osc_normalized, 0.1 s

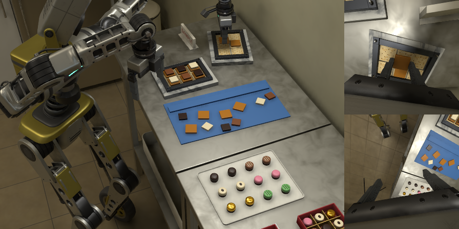R 403 22 315, 0 0 -100, 0 100 0, 110. L 283 654 67, 1 -1 -100, -63 78 -2, 40. Base. Camera 1203 -875 1329, -45 57 -69, 81 59 -4

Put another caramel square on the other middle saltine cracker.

[0.000, 0.000, 0.000, 0.000, 0.000, 0.000, -1.00, -0.007, -0.001, -0.033, 0.000, 0.000, 0.000, 0.33, 0.000, 0.000, 0.000]
